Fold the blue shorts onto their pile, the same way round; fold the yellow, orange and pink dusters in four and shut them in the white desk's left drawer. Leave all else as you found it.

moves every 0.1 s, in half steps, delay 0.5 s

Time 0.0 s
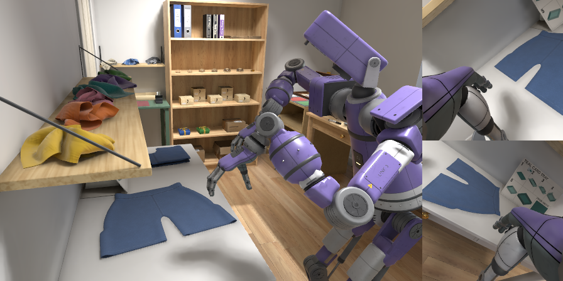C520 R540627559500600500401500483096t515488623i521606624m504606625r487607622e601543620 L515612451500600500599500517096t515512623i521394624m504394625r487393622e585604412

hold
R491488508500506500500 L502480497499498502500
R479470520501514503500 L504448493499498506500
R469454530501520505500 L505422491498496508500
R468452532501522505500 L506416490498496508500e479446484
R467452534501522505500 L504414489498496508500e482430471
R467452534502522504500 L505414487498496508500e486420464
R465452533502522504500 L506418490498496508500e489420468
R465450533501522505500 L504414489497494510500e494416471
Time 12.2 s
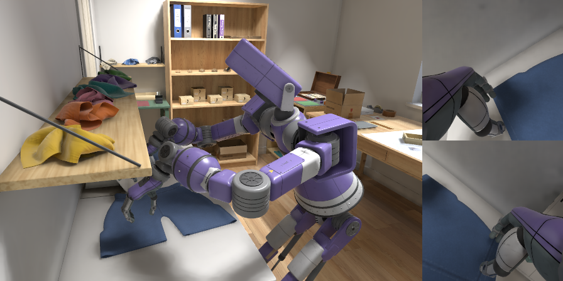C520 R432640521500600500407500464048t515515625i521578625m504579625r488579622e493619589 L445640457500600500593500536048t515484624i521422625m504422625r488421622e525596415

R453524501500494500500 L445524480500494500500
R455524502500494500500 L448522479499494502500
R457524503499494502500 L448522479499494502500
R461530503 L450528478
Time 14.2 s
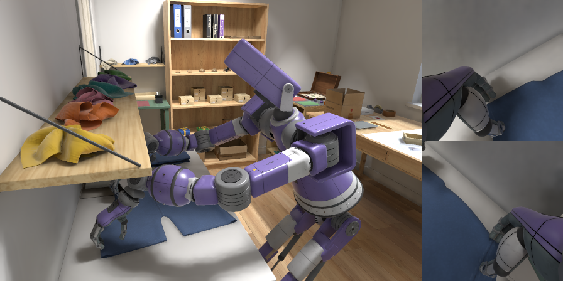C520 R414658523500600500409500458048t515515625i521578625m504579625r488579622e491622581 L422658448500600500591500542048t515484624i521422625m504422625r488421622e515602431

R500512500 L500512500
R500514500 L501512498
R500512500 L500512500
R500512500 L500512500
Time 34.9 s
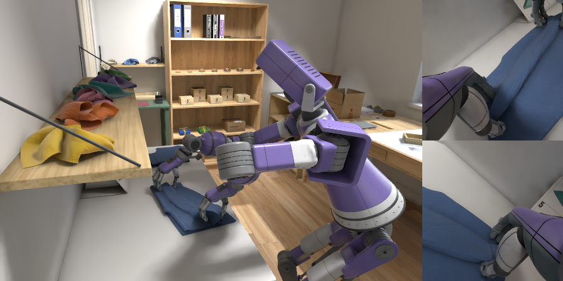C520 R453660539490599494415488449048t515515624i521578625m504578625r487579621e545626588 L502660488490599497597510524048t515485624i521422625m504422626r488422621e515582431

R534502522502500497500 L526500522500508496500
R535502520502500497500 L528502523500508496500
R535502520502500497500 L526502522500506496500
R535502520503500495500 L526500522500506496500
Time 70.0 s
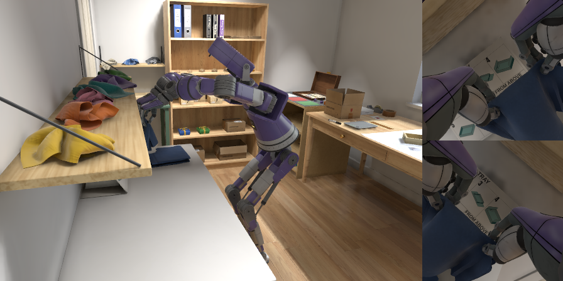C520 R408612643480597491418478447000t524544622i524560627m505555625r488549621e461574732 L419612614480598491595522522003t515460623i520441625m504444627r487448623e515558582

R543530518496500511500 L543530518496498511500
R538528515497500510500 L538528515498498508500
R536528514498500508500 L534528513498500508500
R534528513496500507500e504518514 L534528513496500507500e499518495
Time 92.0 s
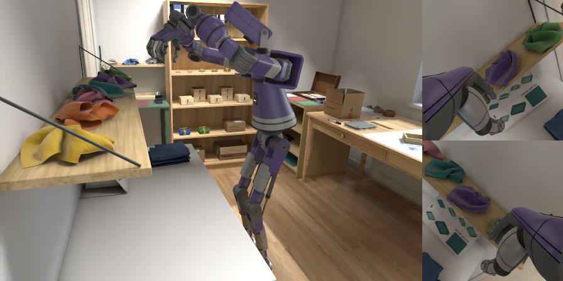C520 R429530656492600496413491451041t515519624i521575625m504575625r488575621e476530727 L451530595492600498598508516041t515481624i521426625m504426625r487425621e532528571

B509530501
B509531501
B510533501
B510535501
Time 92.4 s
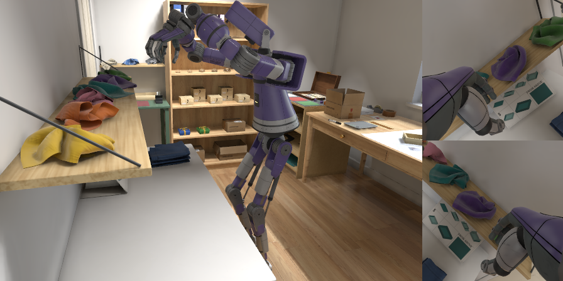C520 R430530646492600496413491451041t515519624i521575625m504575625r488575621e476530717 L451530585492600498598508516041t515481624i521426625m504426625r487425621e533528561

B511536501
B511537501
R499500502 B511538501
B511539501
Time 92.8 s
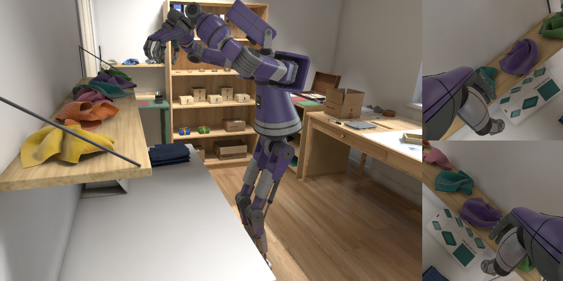C520 R430530633492600496413491451041t515519624i521575625m504575625r488575621e477530705 L452531572492600498598508517041t515481624i521426625m504426625r487425621e534528548

B512540501
B512541502
B512541502
B512542501
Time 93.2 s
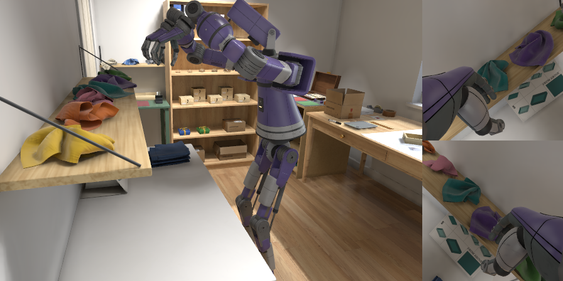C520 R431530617492600496414491451041t515519624i521575625m504575625r488575621e477530689 L453531555492600498598508517041t515481624i521426625m504426625r487425621e535528533

B513542501
B513543501
B513543502
B513544502
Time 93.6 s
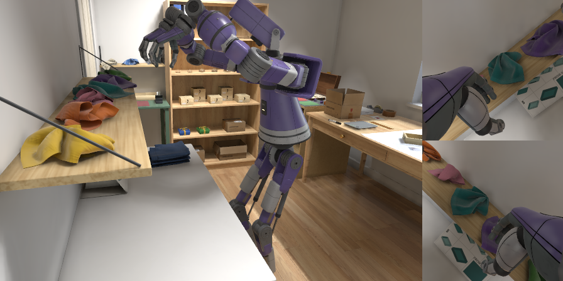C520 R432530599492600496414491450041t515519624i521575625m504575625r488575621e478530672 L455531538492600498598508517041t515481624i521426625m504426625r487425621e536528516

B512543502
B512544501
B513544501
B513543501
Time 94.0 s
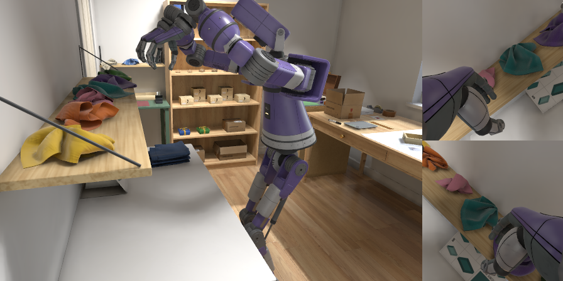C520 R433530580492600496414491450041t515519624i521575625m504575625r488575621e479530653 L456530519492600498598508518041t515481624i521426625m504426625r487425621e538528498

B513543501
B512542501
B512541502
B512540502
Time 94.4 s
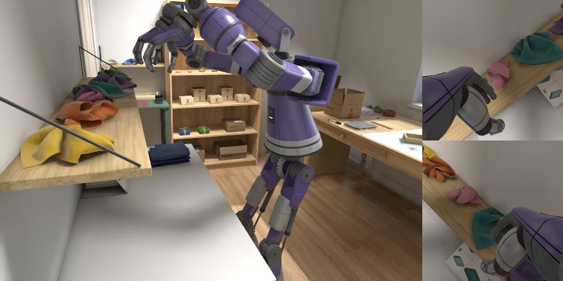C520 R435530561492600496414491449041t515519624i521575625m504575625r488575621e480530634 L458530500492600498598508518041t515481624i521426625m504426625r487425621e540528479

B512540501
B511538501
B511537501
B510536501
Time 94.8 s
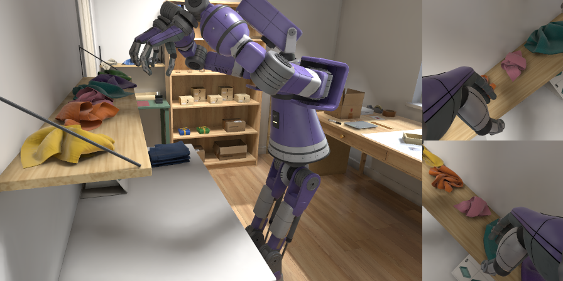C520 R437530540492600496414491449041t515519624i521575625m504575625r488575621e482530611 L460531480492600498598508519041t515481624i521426625m504426625r487425621e542528456

B510536501
B510534501
B510532501
B509531501
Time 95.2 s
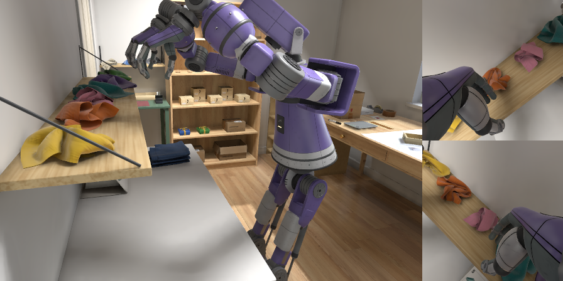C520 R438531525492600496415491449041t515519624i521575625m504575625r488575621e482530598 L461531464492600498598508519041t515481624i521426625m504426625r487425621e543528443

B509529501
B508527501
B508526501
B507524501
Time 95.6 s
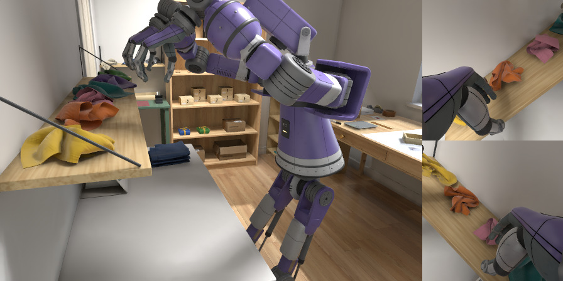C520 R439530510492600496415491449041t515519624i521575625m504575625r488575621e484530583 L463531449492600498598508519041t515481624i521426625m504426625r487425621e545528428

B506522501
B506520501
B505518501
B505516500
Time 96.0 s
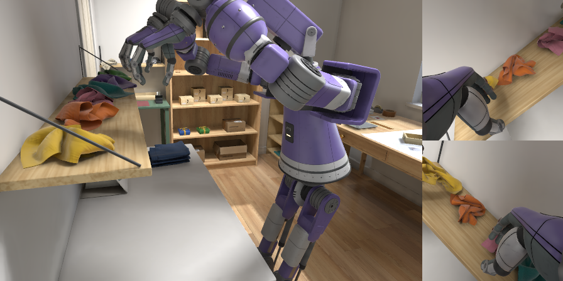C520 R440530497492600496415491448041t515519624i521575625m504575625r488575621e484530570 L464530437492600498598508519041t515481624i521426625m504426625r487425621e546528416

B504514500
B504512500
B503509501
B502507500
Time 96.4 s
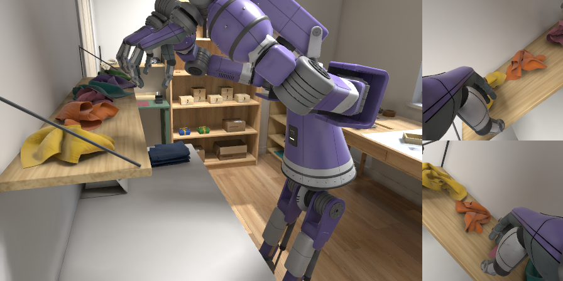C520 R441530488492600496415491448041t515519624i521575625m504575625r488575621e485530560 L465530427492600498598508520041t515481624i521426625m504426625r487425621e547528406

B501505500
B501503500
hold
B500501500
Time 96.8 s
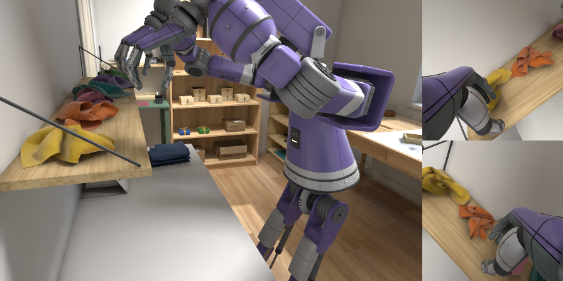C520 R441530481492600496415491448041t515519624i521575625m504575625r488575621e486530553 L465531421492600498598508520041t515481624i521426625m504426625r487425621e548528399

B500502500
B501503500
B501504500
B501504500
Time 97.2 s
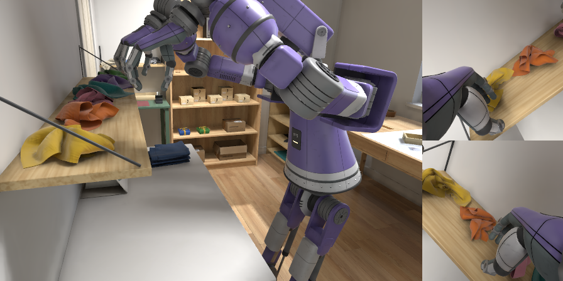C520 R442530480492600496415491448041t515519624i521575625m504575625r488575621e486530552 L466530419492600498598508520041t515481624i521426625m504426625r487425621e548528397

B502505500
B502506500
B502507500
B502508501
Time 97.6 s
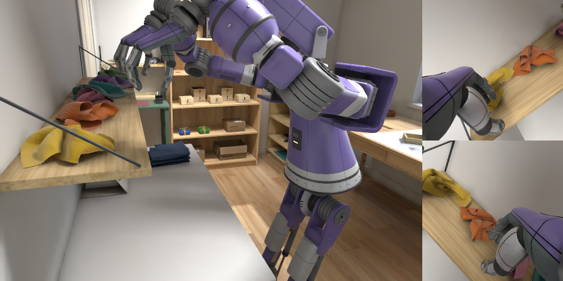C520 R442530479492600495415491448041t515519624i521575625m504575625r488575621e486530551 L466530419492600498598509520041t515481624i521426625m504426625r487425621e548528397

B503509501
B503509500
B503509500
B502509500
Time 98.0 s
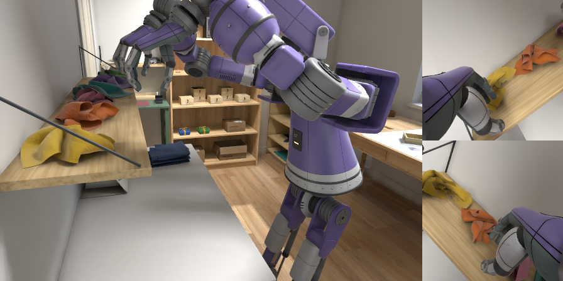C520 R442530477492600495415491448041t515519624i521575625m504575625r488575621e486530548 L466531416492600498598508520041t515481624i521426625m504426625r487425621e548528394

B503510501
B503511500
B503511500
B503511500
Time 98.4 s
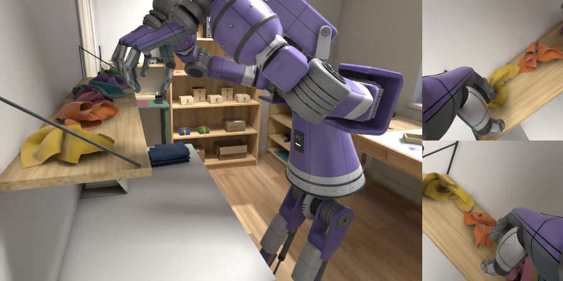C520 R442530473492600496415491448041t515519624i521575625m504575625r488575621e486530545 L466531413492600498598508520041t515481624i521426625m504426625r487425621e548528391

B503511501
B503511501
B503511500
B504511500
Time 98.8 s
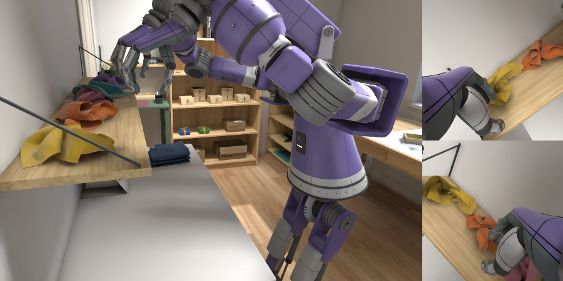C520 R443530469492600495415491448041t515519624i521575625m504575625r488575621e487530541 L467530408492600498598508520041t515481624i521426625m504426625r487425621e549528387

B504511500
B503510501
B502509500
B502509500
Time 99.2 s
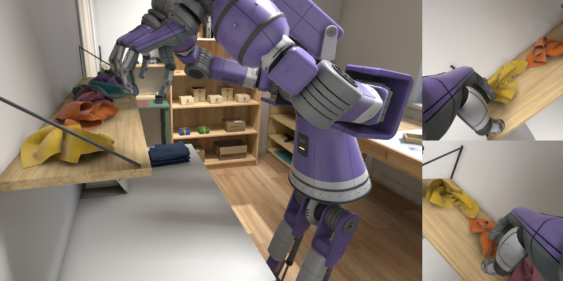C520 R443530463492600495415491448041t515519624i521575625m504575625r488575621e487530535 L467530403492600498598508520041t515481624i521426625m504426625r487425621e550528381

B503509500
B503508501
B502507501
B502506500
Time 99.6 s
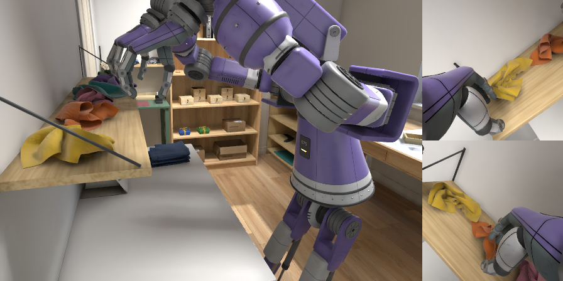C520 R443531459492600496415491448041t515519624i521575625m504575625r488575621e487530532 L468531399492600498598508520041t515481624i521426625m504426625r487425621e550528377

B502505500
B501505500
B501504500
B501503500
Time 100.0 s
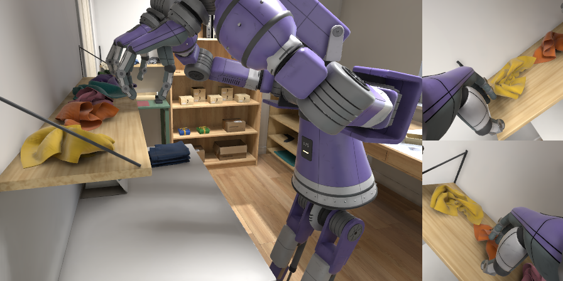C520 R444531455492600496415491447041t515519624i521575625m504575625r488575621e488530527 L468531395492600498598508520041t515481624i521426625m504426625r487425621e551528373

hold
hold
hold
hold
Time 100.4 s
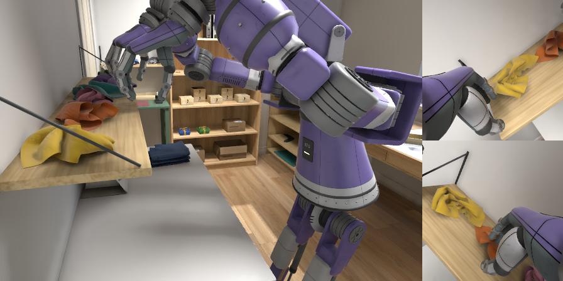C520 R444530453492600495415491448041t515519624i521575625m504575625r488575621e488530525 L468531393492600498598508520041t515481624i521426625m504426625r487425621e551528371

hold
hold
hold
hold
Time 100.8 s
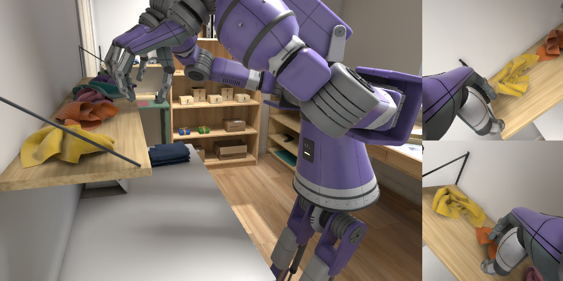C520 R444530453492600495415491448041t515519624i521575625m504575625r488575621e488530525 L468531392492600498598508520041t515481624i521426625m504426625r487425621e551528371

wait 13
B500500507
B498500522
B497501541
B496501555
B496501561
B496501559
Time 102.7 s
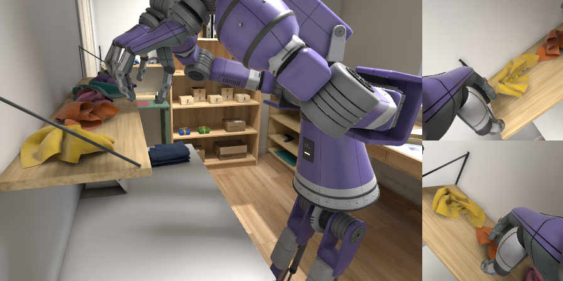C520 R444530453492600495415491447041t515519624i521575625m504575625r488575621e488530524 L468531392492600498598508520041t515481624i521426625m504426625r487425621e551528370

B496501549
B497501533
hold
hold
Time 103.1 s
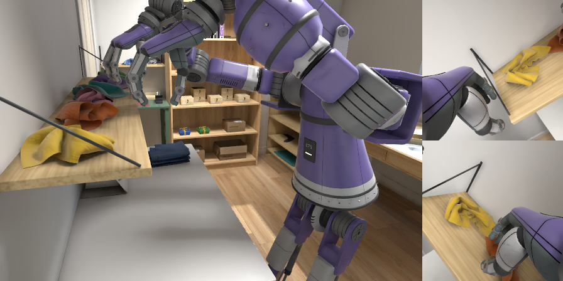C520 R448530439493600495421491439041t515519624i521575625m504575625r488575621e484530515 L478530381492600497595508530041t515481624i521426625m504426625r487425621e562528368

hold
hold
hold
hold
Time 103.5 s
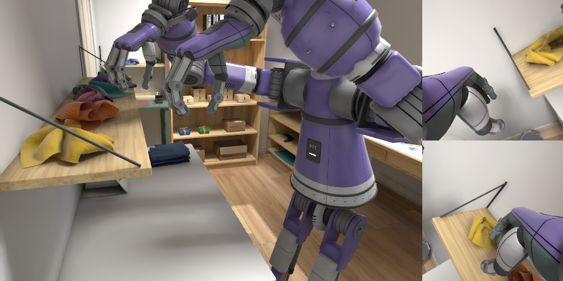C520 R456530420494600494430491429041t515519624i521575625m504575625r488575621e482530500 L494531367492600496590509543041t515481624i521426625m504426625r487425621e580528366

hold
hold
R482516492501512498500t500501500m500499500r500499500 L504500514500508500500
R463530483502524497500t500505500i500494500m500494500r500495500 L510500527500516500500
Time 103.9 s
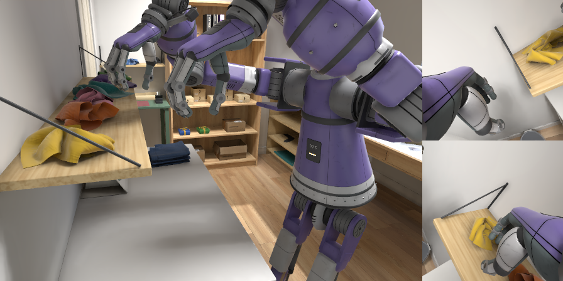C520 R456531420494600494430491429041t515519624i521575625m504575625r488575621e481530500 L494531367493600496590508543041t515481624i521426625m504426625r487425621e580528366

R456540477503530495500i500490500m500490500 L514502531500520500500
R453540477502532497500i500496500m500495500r500496500 L514502531500522500500
R455540478502530497500t500503500i500495500m500495500r500496500 L513500533500522500500
R454540480502530497500t500503500r500496500 L512500535500522500500
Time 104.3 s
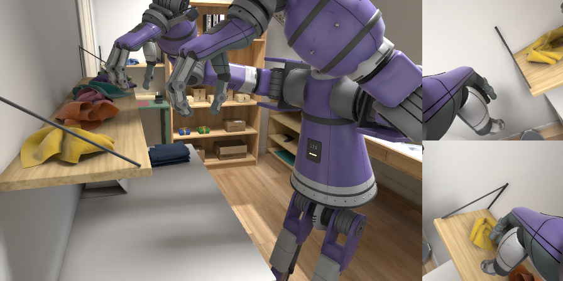C520 R456531420494600494430491429041t515519624i521575625m504575625r488575621e482530499 L494531367493600496590508543041t515481624i521426625m504426625r487425621e580528365

R455538478502530497500t500503500r500496500 L513502533503520499500
R455538478502530497500t500504500 L513502533503520499500
R455538478504530498500t500502500i500498500m500499500 L514500531500520500500
R456536479504530498500t501509498i499494499m500497499 L512500530500520500500
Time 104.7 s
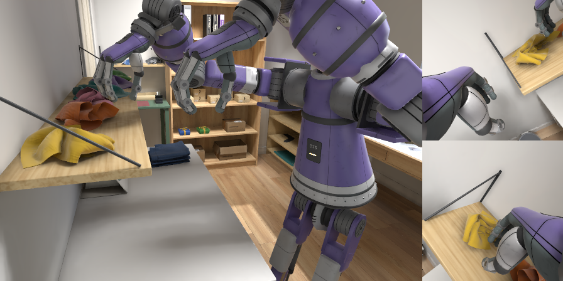C520 R448537416496600496418495443029t515523624i521567625m504567625r488570621e482531494 L497531373492600497594509532041t515481624i521426625m504426625r487425621e581529364

R473522487t500501500i499500500m501500500 L507502520
R490508494500506500500i500502500m500501500
L501500503
hold
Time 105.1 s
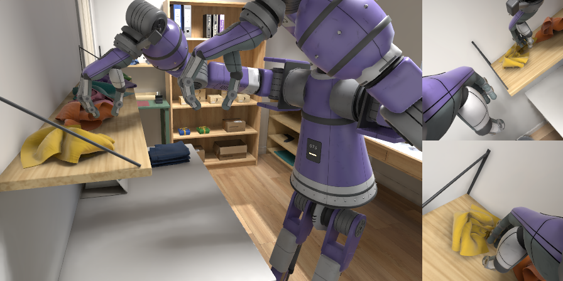C520 R439545412499600499408498461023t515527624i521565625m504565625r488566621e485531486 L499531380492600499598509517041t515481624i521426625m504426625r487425621e582531364

R502500501
R500510500
R500520500
R501526498499500502500
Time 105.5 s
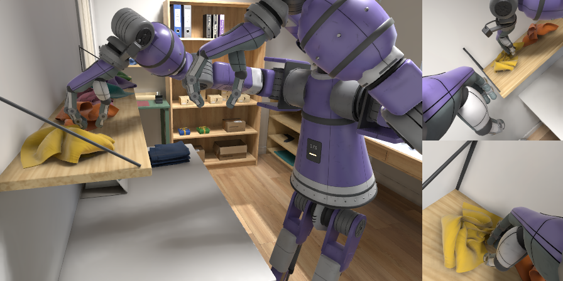C520 R433550409500600500403500474018t515530624i521563625m504564625r488566621e488530478 L501531384491600499599509509041t515481624i521426625m504426625r487425621e583532363

R503524499
R502516501
hold
R500500500
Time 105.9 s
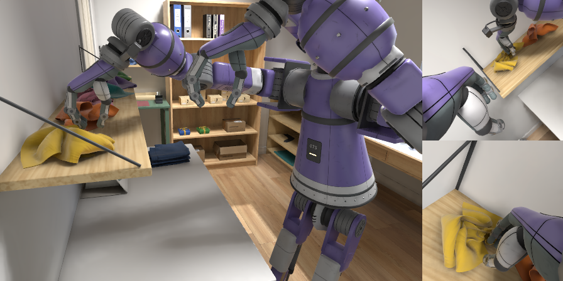C520 R433552409500600500403500474021t515529624i521565625m504565625r488565621e488532479 L501531384491600499599509509041t515481624i521426625m504426625r487425621e583532363

hold
hold
R500504500
R500508500
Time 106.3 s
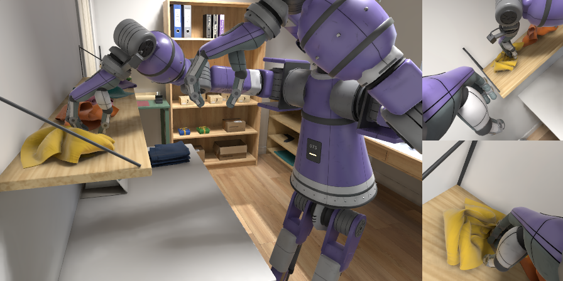C520 R433556409499600500403499474021t515529624i521565625m504565625r488565621e487534480 L501531384492600499599508509041t515481624i521426625m504426625r487425621e583532363

R500512500
R500512500
R500510500
R500510500
R500510500
R500510500
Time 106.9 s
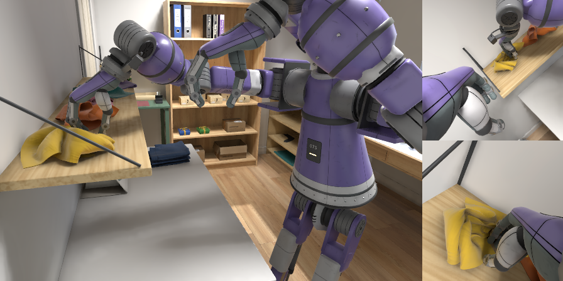C520 R433556409499600500403499474021t515529624i521565625m504565625r488565621e487535480 L501531384491600499599509509041t515481624i521426625m504426625r487425621e583532363

hold
R500500500
hold
hold
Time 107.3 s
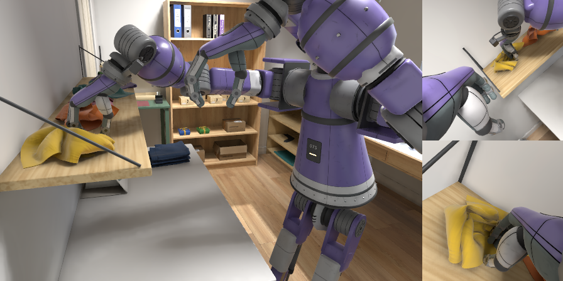C520 R433559409499600500403499474021t515529624i521565625m504565625r488565621e486537481 L501531384492600499599509509041t515481624i521426625m504426625r487425621e583532363

hold
hold
Rt500500501
R498502499
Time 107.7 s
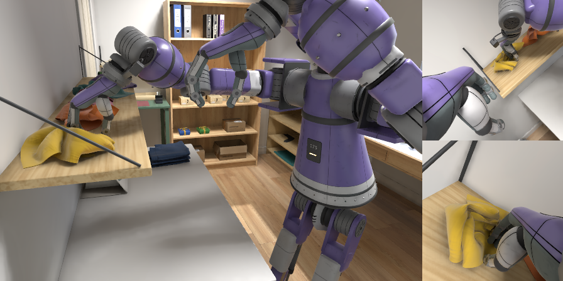C520 R433559409499600500403499474021t515529624i521565625m504565625r488565621e486537481 L501531384492600499599508509041t515481624i521426625m504426625r487425621e583532363

R498504499t500499501
R500506500
hold
Rt500499500
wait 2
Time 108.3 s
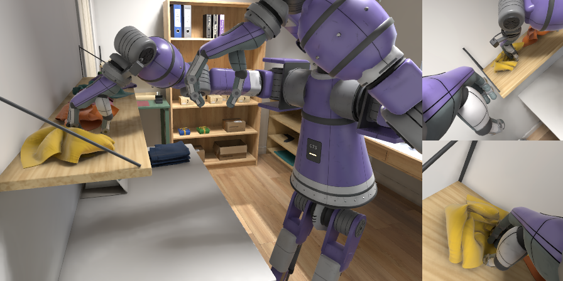C520 R433559409499600500403499474021t515529625i521565625m504565625r488565621e486537481 L501531384491600499599509509041t515481624i521426625m504426625r487425621e583532363

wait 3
Rt500505500i500496500m500496500r500496500
hold
Rt500506500i500496500m500496500r500496500
R497508501t500506499i500496500m500495500r500496500
R497508501500502500500t500506499i500496500r500496500
Rt500505500i500495500m500495500r500496500
R498506499t500504500i500495500m500495500r500495500
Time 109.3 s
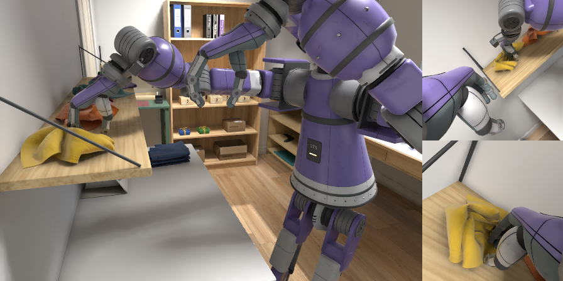C520 R433559409500600500403499474018t515530625i521563625m504563625r488564621e486537481 L501531384491600499599509509041t515481624i521426625m504426625r487425621e583532363

Rt500504500i500495500m500495500r500496500
Rt500505500i500495500m500495500r500495500
Rt500505500i500495500m500495500r500495500
Rt500506500i500495499m500495500r500495500
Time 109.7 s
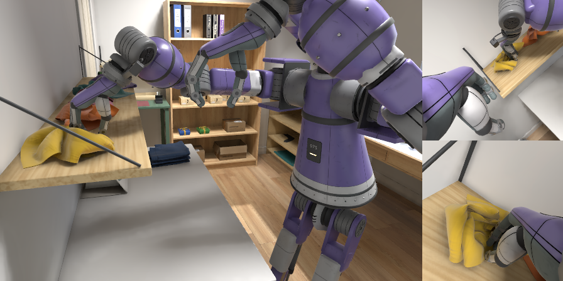C520 R433559409499600499403499475005t515537624i521558625m504557625r488558621e486537481 L501531384491600499599509509041t515481624i521426625m504426625r487425621e583532363

Rt500506500i500494499m500495500r500495500
Rt500505499i500498499m500499499r500496500
Rt502516493i499490496m501496497
Rt503531486i497481491m501491495
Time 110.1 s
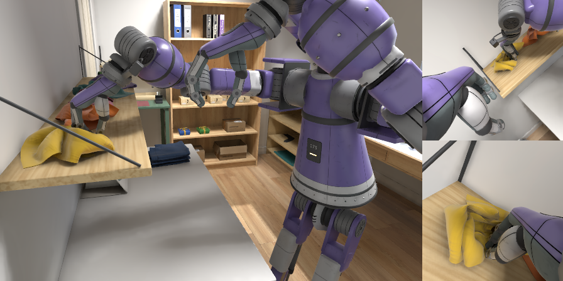C520 R433559409499600499403499475000t515541625i521553626m504552626r488553622e486537481 L501531384491600499599509509041t515481624i521426625m504426625r487425621e583532363

Rt505538480i497477489m501487494
Rt505536482
Rm502489494
hold
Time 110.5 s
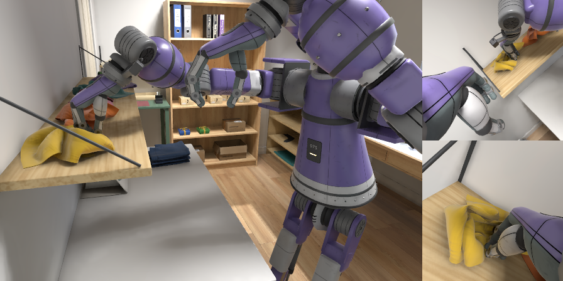C520 R433559409499600500403499475000t515543625i522551626m504549625r488547622e486537481 L501531384491600499599509509041t515481624i521426625m504426625r487425621e583532363

hold
R499508502i497477488
hold
hold
